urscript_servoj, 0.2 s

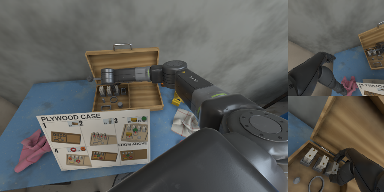R joints 69 21 -88 74 -146 76 -91, 597 -130 74, 1 -1 -100, 89 -45 1, 47, tips 15 15 124, 24 78 126, 6 78 125, -10 40 64, -22 40 57. L joints 101 42 -54 105 74 -111 54, 455 196 496, 0 0 -100, -100 0 0, 96, tips 15 12 123, 21 -106 124, 4 -106 125, -13 -107 122, -28 -104 102. Torso joints 343. Base. Head -30 52. Camera 64 -37 647, 52 -31 -79, -50 -87 1
servoj([1.2107, 0.3740, -1.5309, 1.2964, -2.5535, 1.3309, -1.5865]) # right
rq_move(129) # right
set_thumb([0.015, 0.015, 0.124]) # right
set_index([0.024, 0.078, 0.126]) # right
set_middle([0.006, 0.078, 0.125]) # right
set_ring([-0.010, 0.040, 0.064]) # right
set_little([-0.022, 0.040, 0.057]) # right
servoj([1.7608, 0.7296, -0.9489, 1.8255, 1.2967, -1.9289, 0.9401]) # left
rq_move(0) # left
set_thumb([0.015, 0.012, 0.123]) # left
set_index([0.021, -0.106, 0.124]) # left
set_middle([0.004, -0.106, 0.125]) # left
set_ring([-0.013, -0.107, 0.122]) # left
set_little([-0.028, -0.104, 0.102]) # left
set_torso([0.343])
set_base([0.000, 0.000, 0.0000])
set_head([-0.5236, 0.9071])

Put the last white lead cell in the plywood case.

rq_move(128) # right
set_middle([0.006, 0.077, 0.125]) # right
set_ring([-0.010, 0.040, 0.066]) # right
set_little([-0.021, 0.040, 0.059]) # right
